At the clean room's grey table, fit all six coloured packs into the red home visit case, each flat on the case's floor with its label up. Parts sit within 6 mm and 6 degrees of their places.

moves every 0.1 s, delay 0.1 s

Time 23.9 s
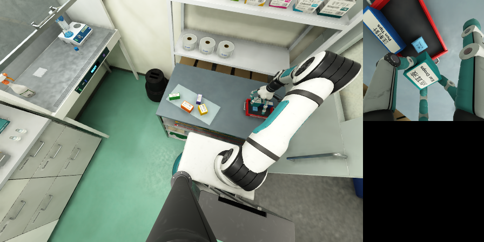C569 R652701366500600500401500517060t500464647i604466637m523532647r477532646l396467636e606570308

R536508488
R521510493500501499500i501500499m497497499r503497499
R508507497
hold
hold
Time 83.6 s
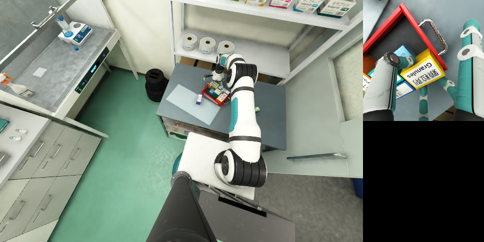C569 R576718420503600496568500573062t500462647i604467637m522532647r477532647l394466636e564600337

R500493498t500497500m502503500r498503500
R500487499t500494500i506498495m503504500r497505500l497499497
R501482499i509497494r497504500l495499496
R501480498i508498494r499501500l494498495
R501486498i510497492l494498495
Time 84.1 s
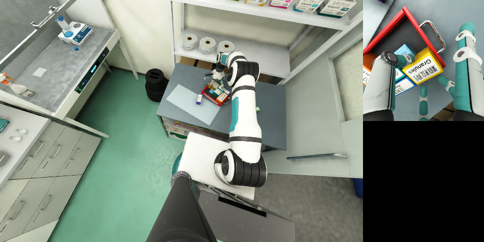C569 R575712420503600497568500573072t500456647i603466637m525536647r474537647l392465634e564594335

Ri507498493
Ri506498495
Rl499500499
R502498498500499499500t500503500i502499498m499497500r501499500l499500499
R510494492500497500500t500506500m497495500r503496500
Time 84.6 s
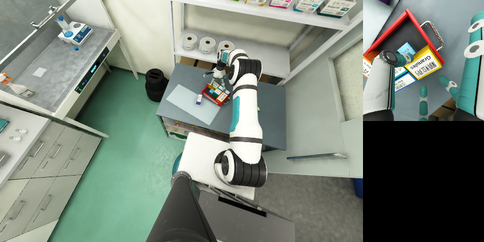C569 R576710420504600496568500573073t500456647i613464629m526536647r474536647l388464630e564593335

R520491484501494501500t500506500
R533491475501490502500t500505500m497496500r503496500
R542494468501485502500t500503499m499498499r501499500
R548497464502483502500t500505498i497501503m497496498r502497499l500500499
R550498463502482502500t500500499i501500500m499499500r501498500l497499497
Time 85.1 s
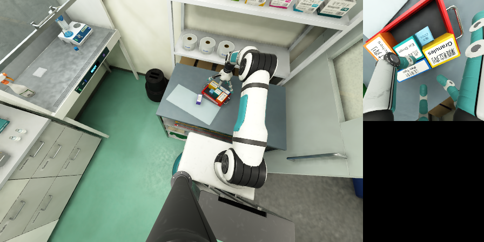C569 R591707408502600499553500585060t500463647i613463629m522531647r477532647l389464631e575580329

R551499463501482502500t500499500
R550499463500482503500t500498501l498499498
R550499463500482503500l497499497
R551499463501482503500
R551499462501482502500
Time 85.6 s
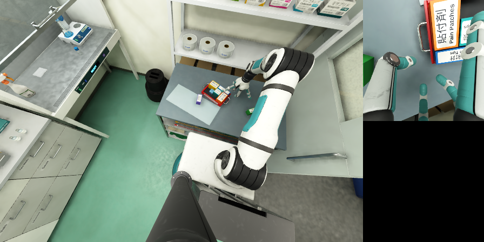C569 R619707388496600501521500598058t500463647i612464630m522530647r478530647l389464631e591573320

R550499463500482502500
R549500463499482503500
R549502463499482503500
R545506466500482502500
R539511472500484502500
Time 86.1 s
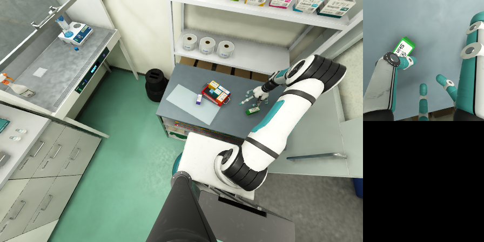C569 R646708368491600499487500599058t500463647i612464630m522530647r478530647l389464631e606575311

R525515481499488501500
R513516490499492500500
R504509496500496500500
R500502498
hold
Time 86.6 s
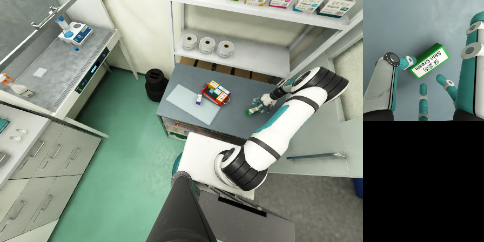C569 R655715361489599497470500595058t500463647i612464630m522530647r478530647l389464631e612581310

hold
hold
hold
R499499500
R498499500
hold
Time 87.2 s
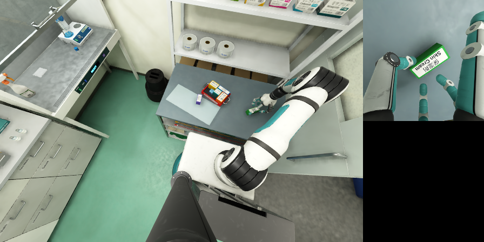C569 R655714361489599497470500596058t500463647i612464630m522530647r478530647l389464631e611581310

hold
hold
R500507499t500504500m498497500r502497500l498499498
R500515499t500505500m497495500r503496500
R500517499t500505500r503496500
R500512499t500505500m497495500r503496500l499500499
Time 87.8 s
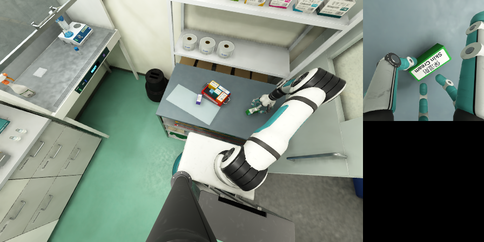C569 R655719361489599497470500596051t500467647i612464630m520527647r480527647l388463630e612585311

R500506499t500505500m497496500r503496500
Rt500505500m496496500r503496500
Rt500505500m496496500r503496500
Rt500501500m496495500r503496500
Rt500502499m499498499r501499499
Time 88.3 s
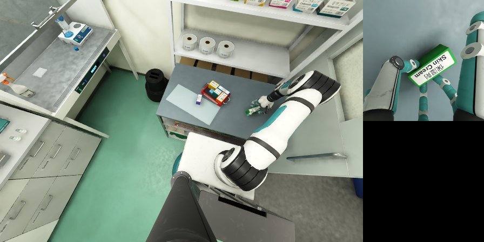C569 R655722361489599497470500596039t500473647i612464630m516522648r483523647l389464631e613586311

Rt500505497i499500500m498496497r502497498l501500500
Ri497501502r502498498l503501502
Rt500506498i496501503m497496498r503497499l503501503
Rt500505499i498500502r502497499l502501501
hold
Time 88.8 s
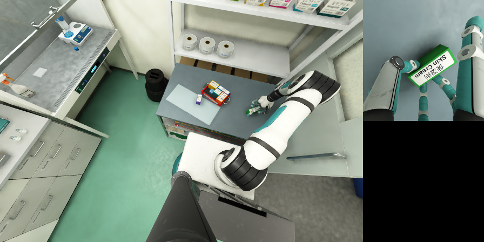C569 R655722361489599497470500596038t500474646i605466636m516522647r484522647l394466636e613586311

R499497500
R499488500
R497476500500499500500i500501500l497499498
R488465504500494500500
R476459508500488500500i499501501
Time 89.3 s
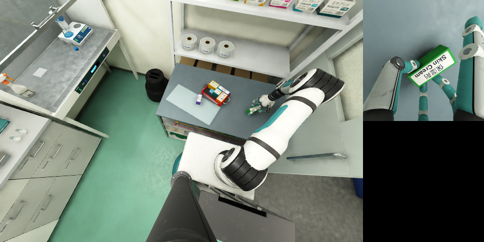C569 R654715362489599497469500595038t500474647i606466636m515522647r484522647l397467638e610579310

R462464514499479500500i497501502
R452475518499470500500
R446486521500466500500
R445492521500465500500i498500501
R444496521500464501500i497500502
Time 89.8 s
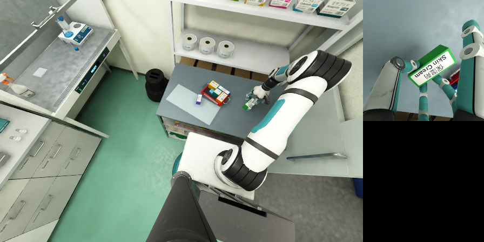C569 R631701371493599492427500568038t500474647i602467638m515522647r484522647l395466636e594567315

R444499521500464501500
R445500521500464500500
R445499521500464500500
R445498521500465500500
R445499521500465500500
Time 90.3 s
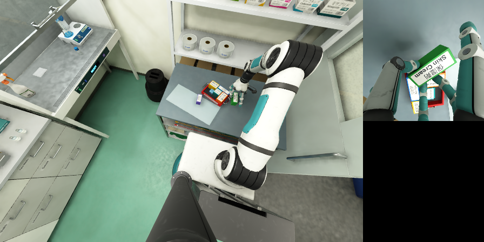C569 R600700383500599488400501505038t500474647i600467640m515522647r484522647l395466636e576566322

R445499520500464501500
R445500520500465501500
R448502519500466500500
R454504517500468500500
R467508512500476501500
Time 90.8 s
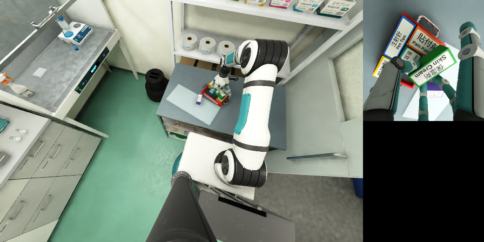C569 R571701395508599490419501442038t500474647i600467640m515522647r484522647l395466636e560570327

R480511507501485501500
R492507503501493501500
R498501499
hold
hold
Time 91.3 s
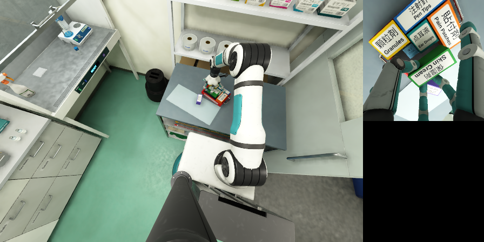C569 R563705398509599492432500427038t500474647i600467640m515522647r484522647l395466636e557573329

hold
hold
R502499498
hold
hold
hold
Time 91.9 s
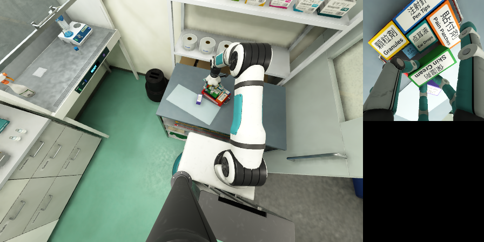C569 R564705398509599492432500427038t500474647i600467640m515522647r484522647l395466636e557573329

R501501499500499499500
R502504499
R501506499
R502507499501500500500
R503508499
R505508499
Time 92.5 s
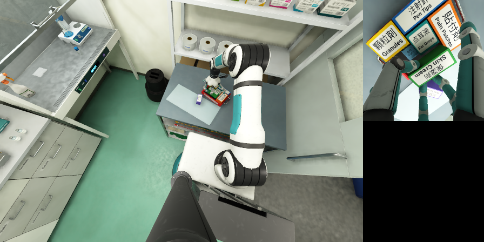C569 R564708398510599493432501426038t500474647i600467640m515522647r484522647l395466636e557575330

R504509499
R502510499
R500511499
R500512499
R500510499
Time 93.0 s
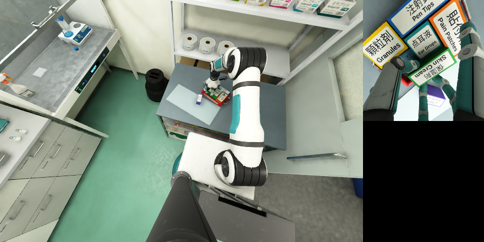C569 R565715398510599493432501426038t500474647i600467640m515522647r484522647l395466636e557580332

R500507498
R500503498
hold
Rt500505498m499496499
hold
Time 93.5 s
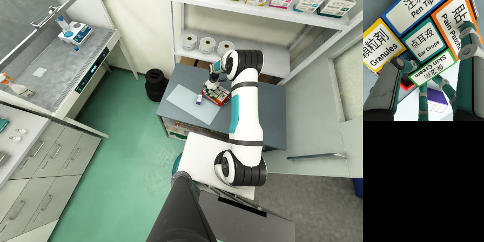C569 R565718398510599493432501426038t500474647i600467640m515522647r484522647l395466636e557581332

Rt500504498m499497499r502498499
R501500499t500501500m499499500r501499500
R501501499t500499500m499500500r499500500
R500501499m500501500r499500500
Rt500499500r499501500
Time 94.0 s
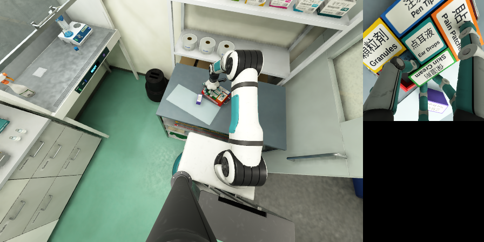C569 R565718398510599493432501426039t500472647i600467640m516522648r483523647l395466636e557582332

Rt500499500m501501500r499501500
Rt500497500m502503500r498503500
Rt500494499i504499497m504505499r496505499l497499498
Ri508498494m503504499r497504500l495498496
R501499499i510497492r499502500l495498496
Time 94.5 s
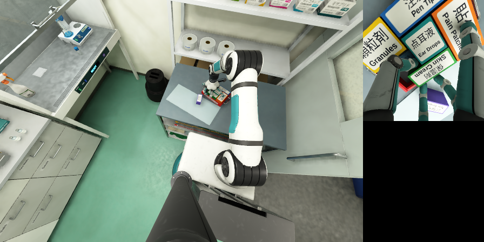C569 R565718398510599493432501426050t500467647i603466637m519526647r480527646l393465635e557582333

Rt500499500i509497493l495498495
R501492499t500497500i506498495m502503500r498503500l496499496
R501479498
R493473495500502500500i501500499
R480477490500506501500i501500499m501501500
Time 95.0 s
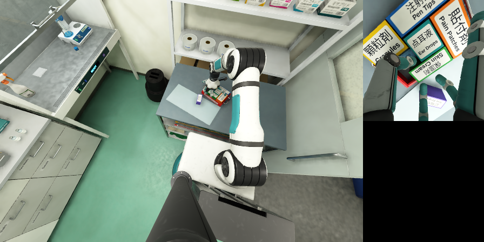C569 R564712398509599493432501427057t500463646i612464630m521530647r478530647l388464630e556577330

R471485487501517502500
R469493487503534502500
R469499486504545503500
R469504485505548503500
R474508487505545502500
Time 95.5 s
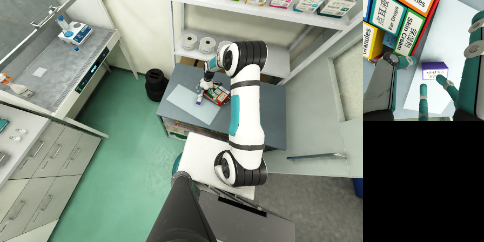C569 R546709391502600496402501483058t500463646i612464629m522530647r478530647l387464629e550569327

R481514491504540501500
R490512495503529500500
R497506497501513500500
hold
hold
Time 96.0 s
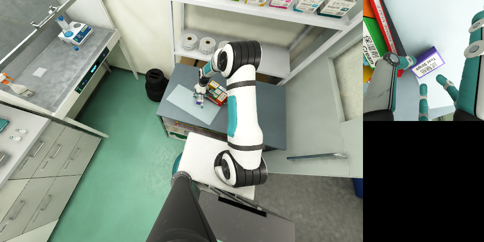C569 R541714389500600500403500525058t500463646i612464629m522530647r478530647l387464629e547570327

hold
R500506499t500503500m498497500r502497500
R501513499501500500500t500505500m497496500r503496500
R501514499m497496500r503496500
R501511499t500505500m497496500r503496500
